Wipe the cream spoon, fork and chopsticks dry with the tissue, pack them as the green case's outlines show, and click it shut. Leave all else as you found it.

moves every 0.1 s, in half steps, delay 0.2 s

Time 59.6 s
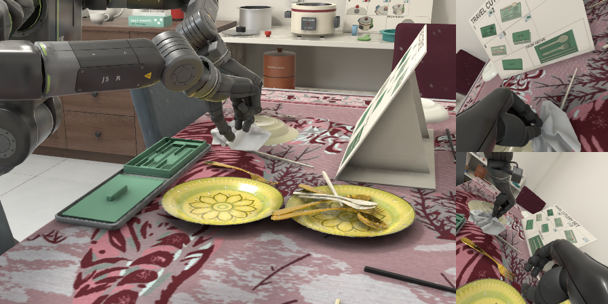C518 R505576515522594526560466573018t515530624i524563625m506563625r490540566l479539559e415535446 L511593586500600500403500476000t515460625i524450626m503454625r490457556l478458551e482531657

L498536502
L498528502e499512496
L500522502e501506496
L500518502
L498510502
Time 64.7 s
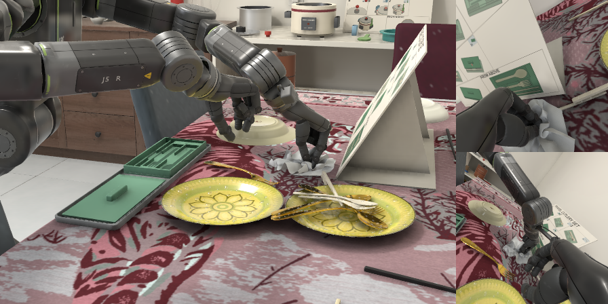C518 R505576515522594526560466573018t515530624i524563625m506563625r490540566l479539559e415535446 L544607557500600500403500476000t515460625i524450626m503454625r490457556l478458551e481543620

hold
hold
hold
L486498512
L474498522
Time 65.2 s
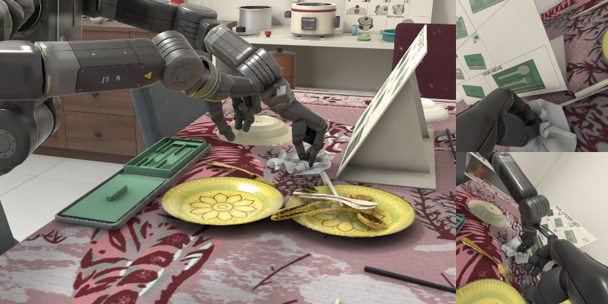C518 R505576515522594526560466573018t515530624i524563625m506563625r490540566l479539559e415535446 L544607558500600500403500476000t515460625i524450626m503454625r490457556l478458551e481543621

L468498529
L466498529
L469496527
L471496523
hold
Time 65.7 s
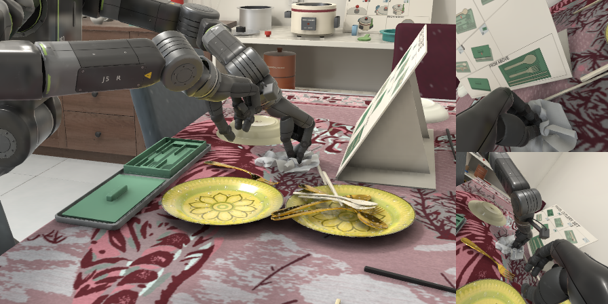C518 R505576515522594526560466573018t515530624i524563625m506563625r490540566l479539559e415535446 L536607564500600500403500476000t515460625i524450626m503454625r490457556l478458551e482544631

L500498500
L517498487
L524498478
L527498474
L529498477
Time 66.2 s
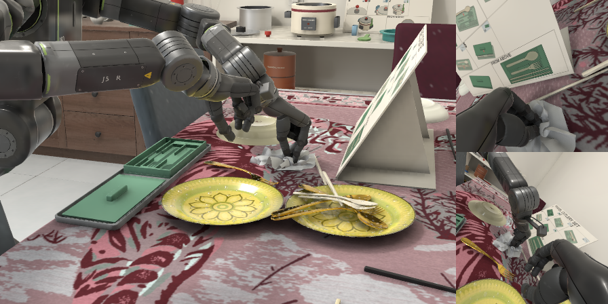C518 R505576515522594526560466573018t515530624i524563625m506563625r490540566l479539559e415535446 L537607563500600500403500476000t515460625i524450626m503454625r490457556l478458551e482545630

L529498477
L526500478
L519500485
L509500494
L492498509
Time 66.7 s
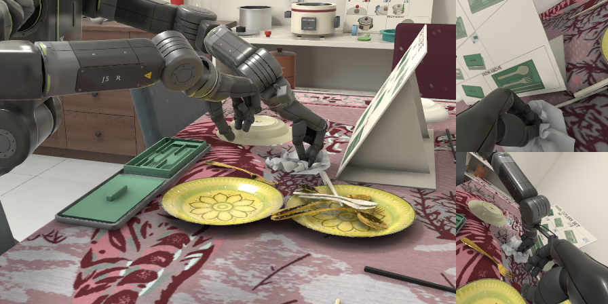C518 R505576515522594526560466573018t515530624i524563625m506563625r490540566l479539559e415535446 L544607557499600500403499476000t515460625i524450626m503454625r490457556l478458551e481544619

L476498522e508496534
L468498529
L466498529
L467498527
L469496527
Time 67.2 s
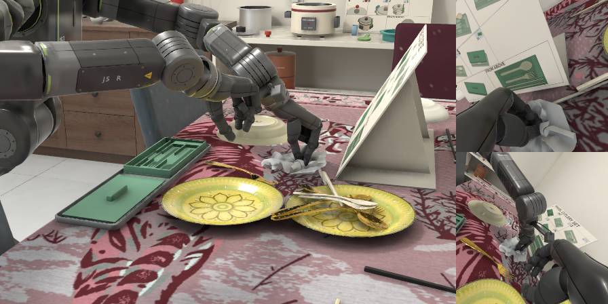C518 R505576515522594526560466573018t515530624i524563625m506563625r490540566l479539559e415535446 L539607561500600500403500476000t515460625i524450626m503454625r490457556l478458551e482544627

L471494525
L473492524
L483482515
L493468507
L498452500e506472503
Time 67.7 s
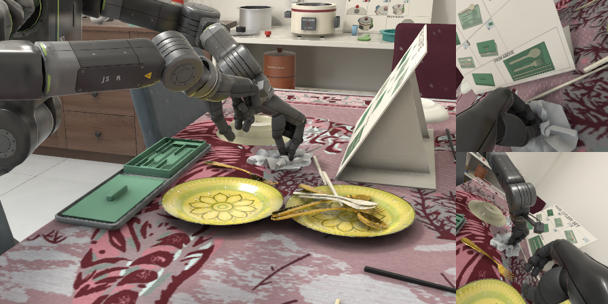C518 R505576515522594526560466573018t515530624i524563625m506563625r490540566l479539559e415535446 L533605567500600500403500476000t515460625i524450626m503454625r490457556l478458551e483544636

L498442502e508464503
L500424502e507460505
L497410504e507458505
L500406512498502500500e507454516
L502414525496506501500e504458533
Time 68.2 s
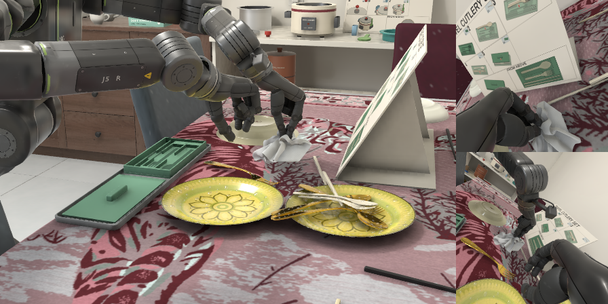C518 R505576515522594526560466573018t515530624i524563625m506563625r490540566l479539559e415535446 L533588567500600500403500476000t515460625i524450626m503454625r490457556l478458551e485535637

L503432549489514502500e497472573
L505448574482524501500e487486609
L506460590475530502500e472500631
L507464595475530502500e461504629
L507468595475530502500e452508619
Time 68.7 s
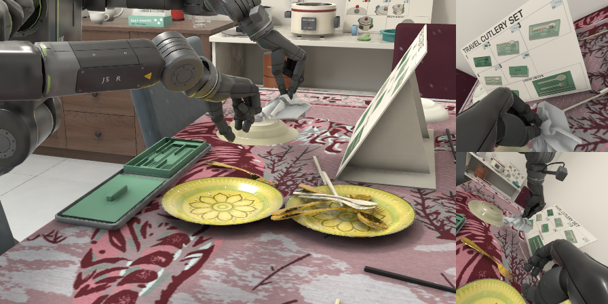C518 R505576515522594526560466573018t515530624i524563625m506563625r490540566l479539559e415535446 L534572580498599488400497492000t515460625i524450626m503454625r490457556l478458551e482529659

L507470595475530502500e446508608
L509468595475530502500
L509468595476530500500
L509468597476530500500
L508470591478528500500
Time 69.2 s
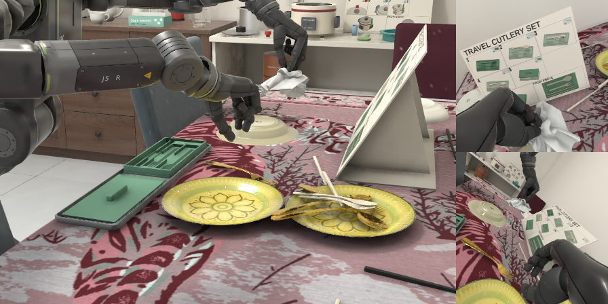C518 R505576515522594526560466573018t515530624i524563625m506563625r490540566l479539559e415534446 L536564604491594468402498520000t515460625i524450626m503453625r490457556l478458551e468531686

L506480558486518501500
L502492521494508501500
hold
hold
hold
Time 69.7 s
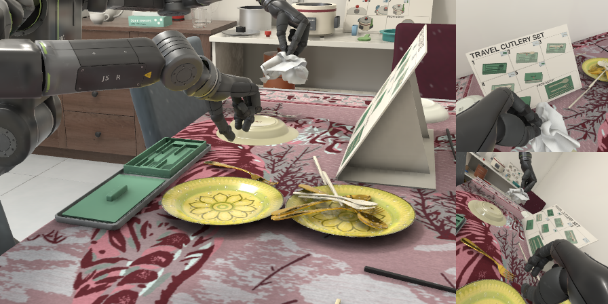C518 R505576515522594526560466573018t515530624i524563625m506563625r490540566l479539559e415535446 L538560616486590459406500533000t515460625i524450626m503453625r490457556l478458551e462532693

hold
hold
hold
hold
hold
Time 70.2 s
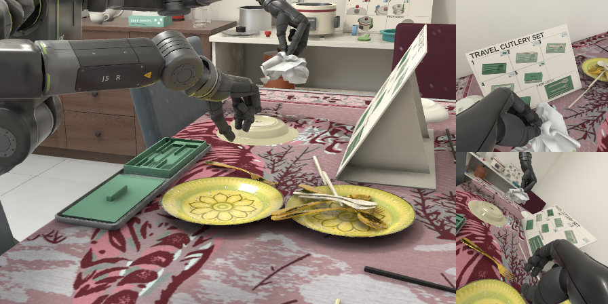C518 R505576515522594526560466573018t515530624i524563625m506563625r490540566l479539559e415535446 L538560616486590460406500533000t515460625i524450626m503453625r490457556l478458551e462532693

hold
hold
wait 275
Rt500497501i500504501m500498499
Rt500486502i499517503m499488489
Rt499471502i496531502m499482472
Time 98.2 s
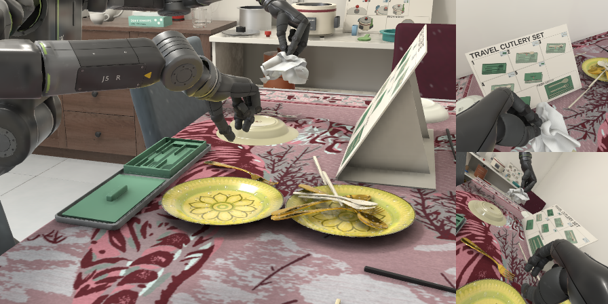C518 R505576515522594526560466573019t515530625i524564626m506563625r490540566l479539559e415535446 L538560616486590460406500533000t515460625i524450626m503453625r490457556l478458551e462532693

Rt500465499i493535498m500482461
Rt500471496i493526495m501494464
Ri495513496m501499477
hold
Rm500500496
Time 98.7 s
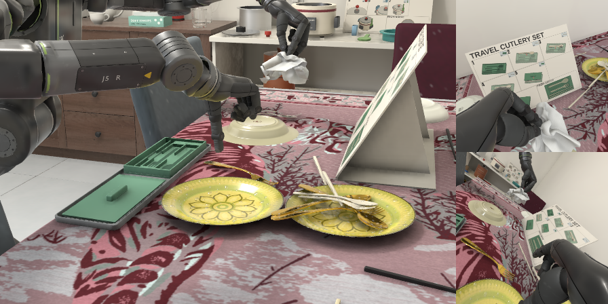C518 R505576515522594526560466573069t515490624i516605624m506544578r490540566l479539559e415535446 L538560616486590460406500533000t515460625i524450626m503453625r490457556l478458551e462532693

hold
hold
hold
R518500524497514504500t500511502i500495502
R536502547497528506500t500516501i500489502
R548502559497534506500t500516497i500489502
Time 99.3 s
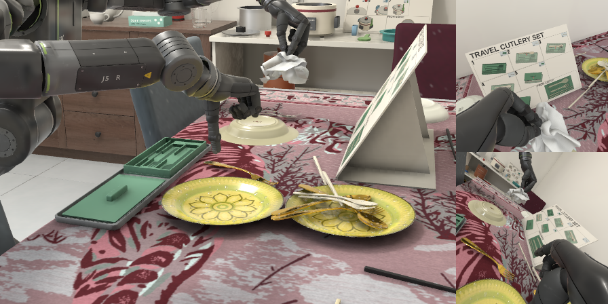C518 R506577515522594526561467572071t515488623i515606624m506544574r490540566l479539559e417536446 L538560616486590460406500533000t515460625i524450626m503453625r490457556l478458551e462532693

R548502559495536505500t500512491i500488498
R549500557495538505500t501512484i500490492
R548500559495538507500t501509486i500490488
R549502557495538505500t501511490i501489484
R547504557495538505500t501511496i501489489
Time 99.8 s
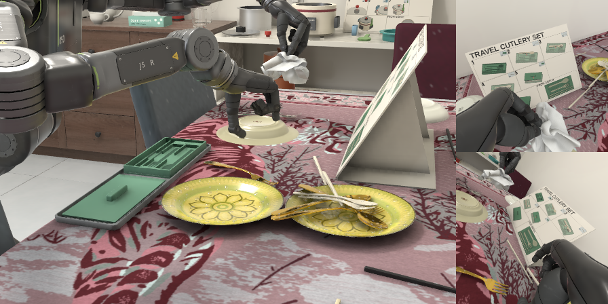C518 R518578529522596515582473551038t516512613i515586621m506544574r490540566l479539559e435547455 L538560616486590460406500533000t515460625i524450626m503453625r490457556l478458551e462532693

R545508553495536507500t501510499i501490494e581530569
R546512551494532509500t501510500i501491499
R547520545496526511500i502489500
R545526545498522514500i501495500
R544532540497522516500t500502500i500495500
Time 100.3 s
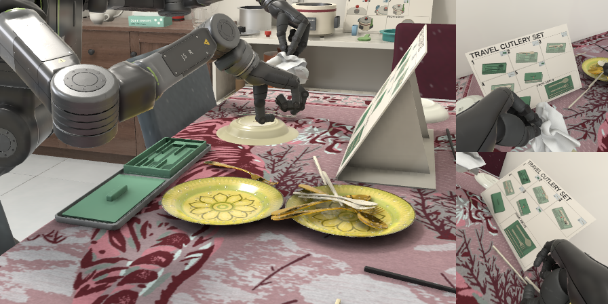C518 R531581543518598505595482524015t517527607i517570608m506544574r490540566l479539559e455554473 L538560616486590460406500533000t515460625i524450626m503453625r490457556l478458551e462533693

R544532538497522516500t500496499i500498499
R541532534497520516500t500496500i500498500
R536530527498518514500t500501500
R527532519498514510500t500502499i500497499m500500499r500500499
R520532512t500501500i500499500m500500501r499500500
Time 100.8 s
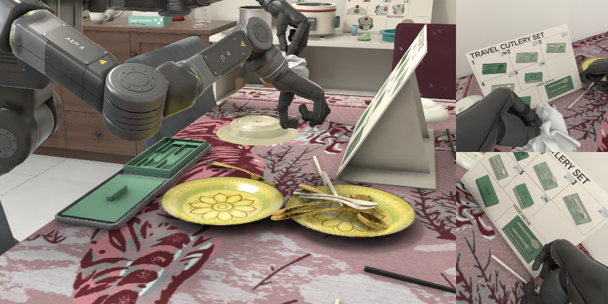C518 R542590553503600501600497506012t517527606i518564608m506544574r490540566l479539559e467556491 L538560616486590460406500533000t515460625i524450626m503453625r490457556l478458551e462533693

R515532505t500501499i500498499m500500501
R510534500t501504499i501496499m500500499r500500499l500500499
R509534497t500501500i500499500m501500500r501500500l500499500
R507530495t500501501i500501501m500500501
R505518497t500499501m500500501r500500501l500500501
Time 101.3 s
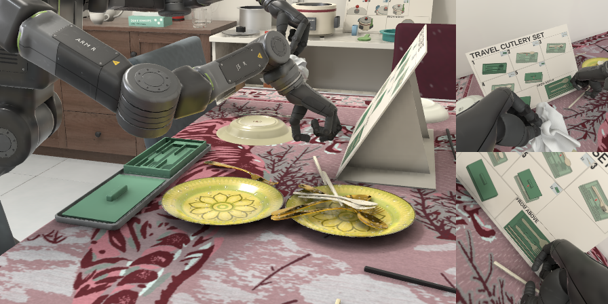C518 R547599555500600500600500501006t518531605i518561607m506543573r490540565l479539559e468559497 L538560616486590460406500533000t515460625i524450626m503453625r490457556l478458551e462533693

hold
hold
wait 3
R499496496
hold
hold
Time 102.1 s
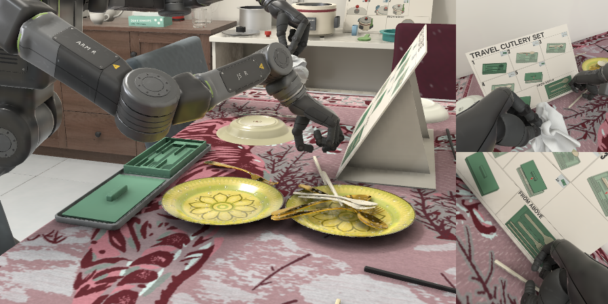C518 R548602555500600500600500502007t518531606i518563608m506543574r490540566l479539560e468560497 L538560616486590460406500533000t515460625i524450626m503453625r490457556l478458551e462533693

R498498498
hold
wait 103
R498510500e502498502
R498522500
R498528498
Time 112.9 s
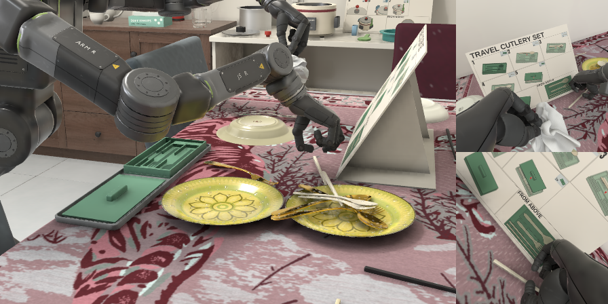C518 R548603554500600500600500502007t518531606i518563608m506543574r490540566l478539560e468560497 L538560616486590460406500533000t515460625i524450626m503453625r490457556l478458551e462532693

R498528500500500500500
R498524498
R498518500
R498512500
R498510500
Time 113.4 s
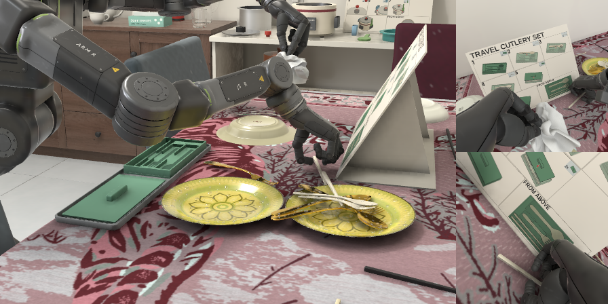C518 R549610554500600500600500501007t518531606i518563608m506543574r490540566l478539560e467563498 L538560616486590460406500533000t515460625i524450626m503453625r490457556l478458551e462532693

hold
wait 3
Ri500499500
Rt500505500i501495500
hold
Ri500495500
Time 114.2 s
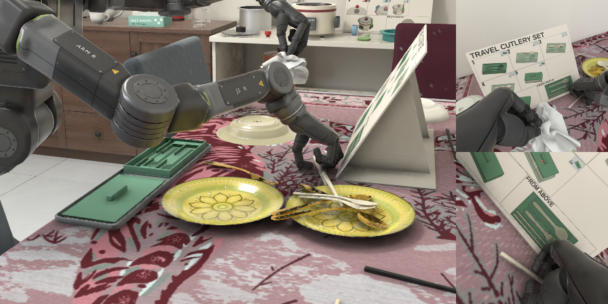C518 R548612554500600500600500501006t518531606i518561608m506543574r490540566l478539560e466563498 L538560616486590460406500533000t515460625i524450626m503453625r490457556l478458551e462532693

Rt500502500i500495500
Rt500501500i500495500
Rt500502500i501495500
Rt500503500i501496499
Rt500500499i500498499
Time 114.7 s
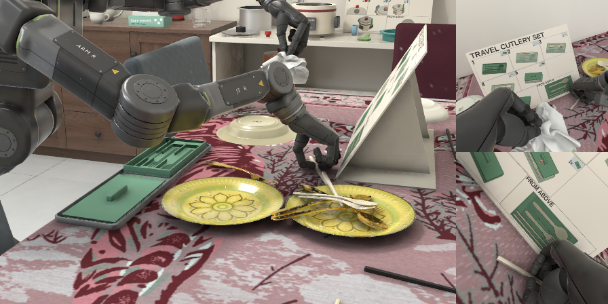C518 R549612554500600500600500501000t518536607i519554609m506543574r490540566l478539560e466563498 L538560616486590460406500533000t515460625i524450626m503453625r490457556l478458551e462532693

Rt500502498i500497497m500500498r500500498l500500498
Rm500500497r500500497l501500497
Rt501504498i501496498m500500497
Rm500500497r500500497l501501497
Rm500500497r500500497
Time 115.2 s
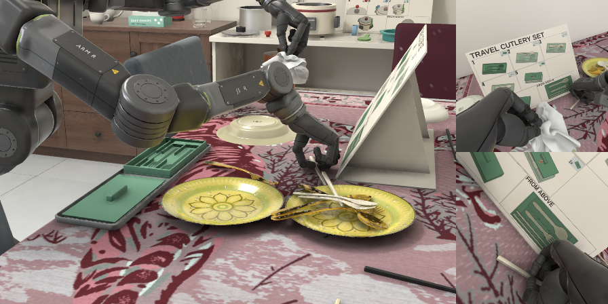C518 R549612554500600500600500501000t518536606i519553608m506543572r490540564l479539557e466563498 L538560616486590460406500533000t515460625i524450626m503453625r490457556l478458551e462532693

Rm500500497l500500498
Rt500504498m500500497r500500497l500500498
hold
Rm500500497r500501498l500501498
hold
R498496500
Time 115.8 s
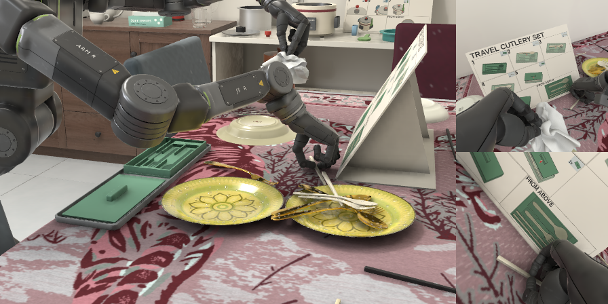C518 R549612554500600500600500501000t518536606i519553608m506544567r490540559l479540554e466563498 L538560616486590460406500533000t515460625i524450626m503453625r490457556l478458551e462532693

R498492502m500501499r499501499l500501499
R493490507
R485490514
R478492522
R472492532
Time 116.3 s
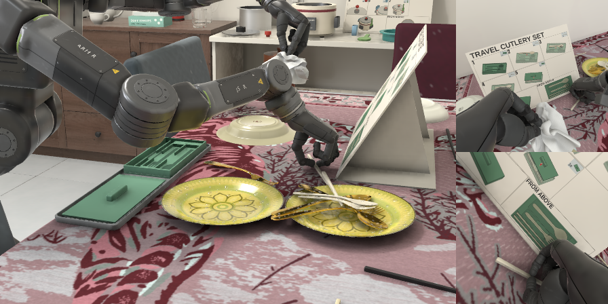C518 R547610556500600500600500501000t518536606i519553608m506544565r490542558l478542552e467563498 L538560616486590460406500533000t515460625i524450626m503453625r490457556l478458551e462532693

R470490533
R470488531
R470484529500490500500
R468478529500476500500e504490491
R466470531500466500500
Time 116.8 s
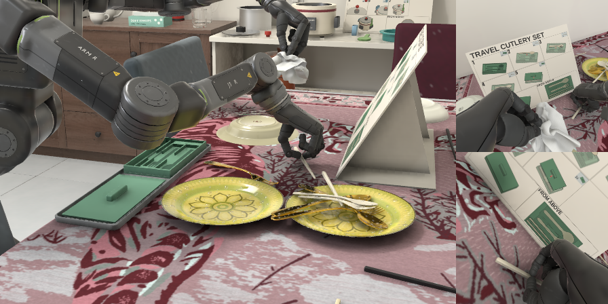C518 R540608564500600500600500504000t518536606i519553608m506544565r490542558l478542552e466565500 L538560616486590459406500533000t515460625i524450626m503453625r490457556l478458551e462532693

R464464532500464500500
R471474523500474500500
R486486510
R496496499500496502500
hold
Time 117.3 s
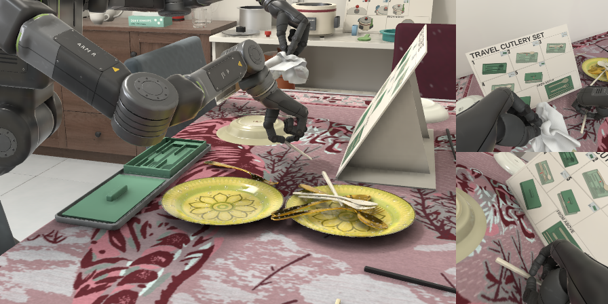C518 R533602571501600500596499527000t518536606i519553608m506544565r490542558l478542552e467562497 L538560616486590459406500533000t515460625i524450626m503453625r490457556l478458551e462533693

R498498498502500500500
hold
hold
hold
hold
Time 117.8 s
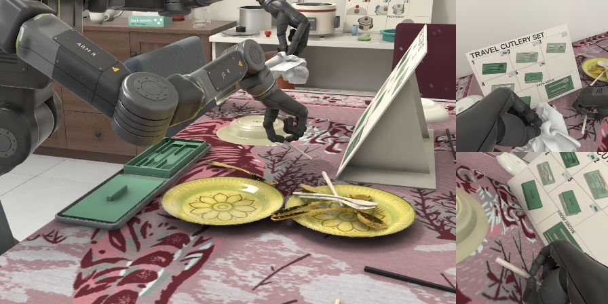C518 R533602571500600500596500528000t518536606i519553608m506544565r490542558l478542552e467562497 L538560616486590460406500533000t515460625i524450626m503453625r490457556l478458551e462533693

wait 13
R486508508500492500500
R475520516500484500500t501504499r500501499
R468526519500480500500
R473524517502480500500
R479522513502486500500
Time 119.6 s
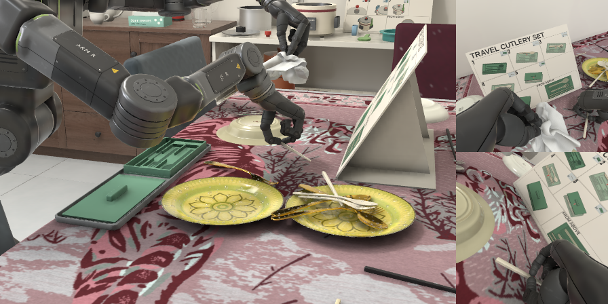C518 R530605573500600500594500535000t518536606i519553608m506544565r490542557l478542552e465564496 L538560616486590459406500533000t515460625i524450626m503453625r490457556l478458551e462533693

R484520507502492500500
R491516503
R496512499
R498506500
hold
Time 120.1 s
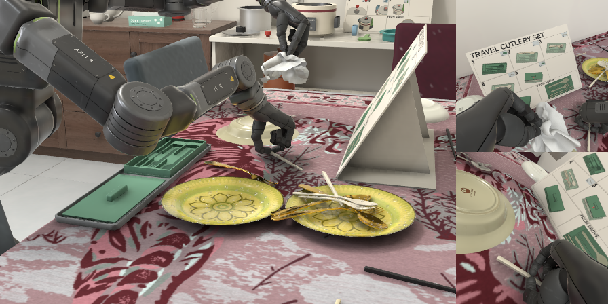C518 R526611575499600501590500543000t518536606i519553608m506544565r490543557l478542552e464566496 L538560616486590460406500533000t515460625i524450626m503453625r490457556l478458551e462533693

hold
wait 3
Rt501502499i500498499
Rt500501500i500499500
Rt500499500i500501500
Rt500498500i500502500
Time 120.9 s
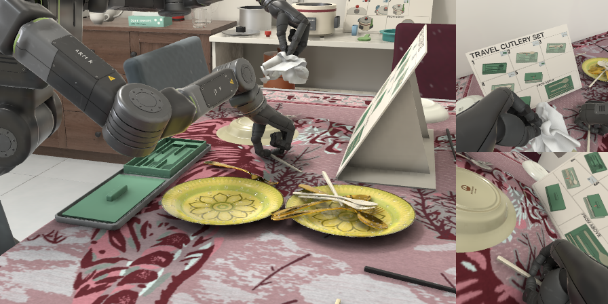C518 R526611576499600501590500543000t518536607i519553608m506544565r490543557l478542552e464567496 L538560616486590459406500533000t515460625i524450626m503453625r490457556l478458551e462533693

Rt500497500i500503500
Rt500497500i500503500
Rt500494501i499508500m500499503r500499502l500499502
Rt500497500i499507499m500500506r500498504l500498504
Rm500499507r500497504l500500503
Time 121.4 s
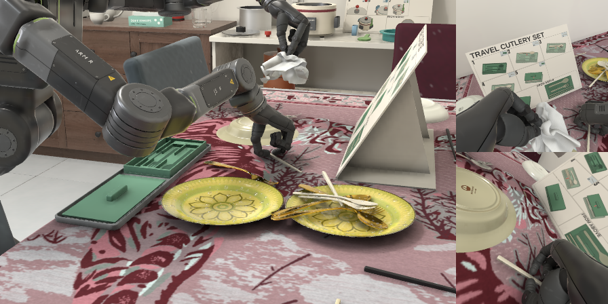C518 R526611576499600501590500543004t518532607i519558609m506544565r490542557l478541552e464567496 L538560616486590459406500533000t515460625i524450626m503453625r490457556l478458551e462533693

Rt500501499m500500506r500497504l501499504
Rr500499503l501499504
Rm500500502
Rr500500502
Rm500500501r500500502
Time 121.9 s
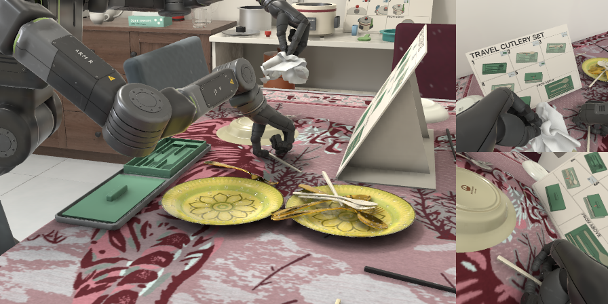C518 R526611576499600501590500543007t518531606i518563608m507543573r490539564l479539559e464567496 L538560616486590459406500533000t515460625i524450626m503453625r490457556l478458551e462533693

Rr500501501
Rr500501501
Rr500501501
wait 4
R498484498
R498470498
R497458491
R493452484e507476483
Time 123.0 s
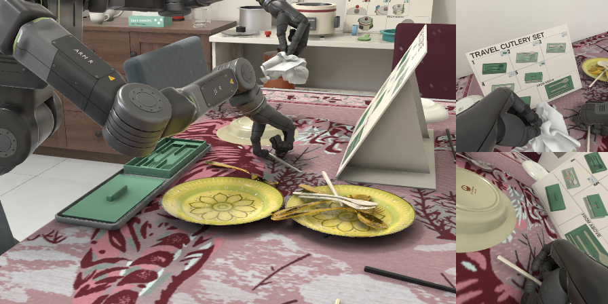C518 R526610575500600501590500543007t518531606i518563608m507543574r490540566l479539559e464566496 L538560616486590459406500533000t515460625i524450626m503453625r490457556l478458551e462533693

R489444472e503470470
R483436458
R480436444500498498500
R475440433503494496500
R471452422505486493500
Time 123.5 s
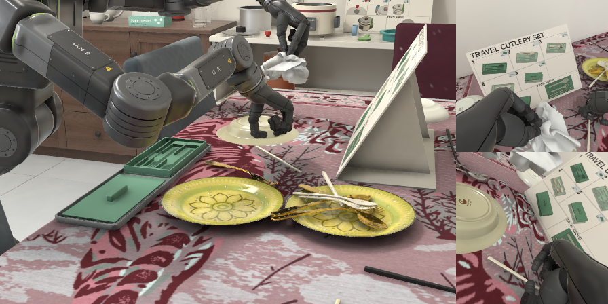C518 R524596569500600501590499543007t518531606i518563608m507543574r490540566l479539559e463559487 L538560616486590459406500533000t515460625i524450626m503453625r490457556l478458551e462532693

R468464415510480488500
R468472409511478486500
R468472409511476486500
R468472407511476486500
R468474409512478488500
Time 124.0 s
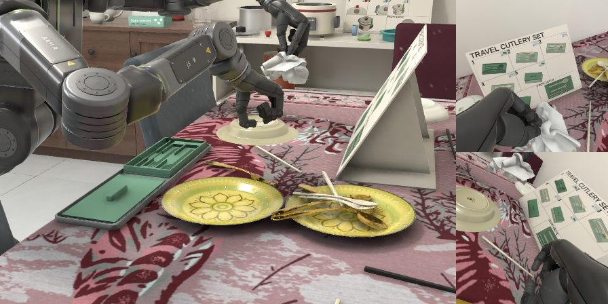C518 R517585548509599508582488555007t518531606i518563608m507543574r490540566l479539559e446552463 L538560616486590459406500533000t515460625i524450626m503453625r490457556l478458551e462533693

R468476409512478488500
R468476409511476486500
R468476409511476486500
R470476415510478488500
R481482446508486491500
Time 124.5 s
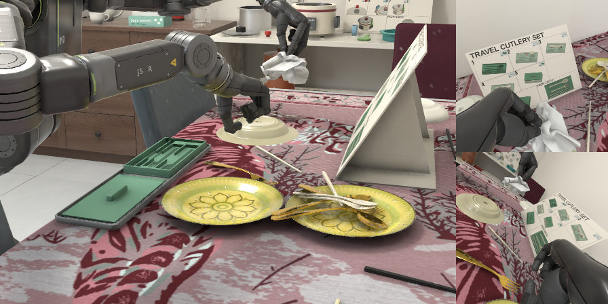C518 R509579524519596521566472569007t518531606i518563608m507543574r490540566l479539559e421539448 L538560616486590460406500533000t515460625i524450626m503453625r490457556l478458551e462533693

R493492482
hold
R500498502
hold
hold
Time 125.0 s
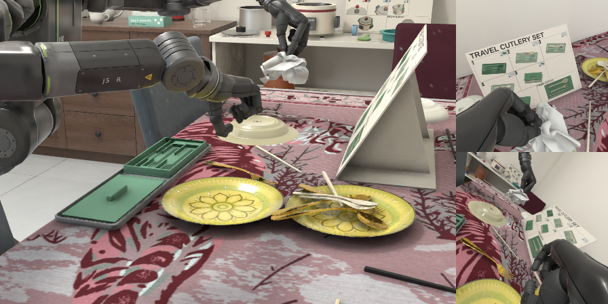C518 R506576515522594527559465573007t518531606i518563608m507543574r490540566l479539559e415535446 L538560616486590460406500533000t515460625i524450626m503453625r490457556l478458551e462533693

hold
R498498502
L498498502
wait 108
L494516464510486500500
L489534427518474499500
L486542408520470500500e546492445
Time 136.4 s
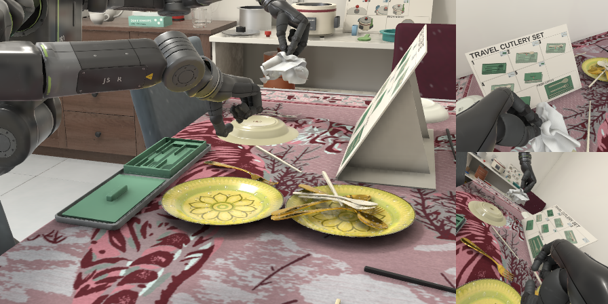C518 R506576515521594527559466573007t518531606i518563608m507543574r490540566l479539559e415535446 L538561614487591462404499529000t515460625i524450626m503453625r490457556l478458551e463532692

L486542408522468500500
L488540410522466500500
L488542410520466500500
L488542410521468498500
L488542410522468500500e546502378
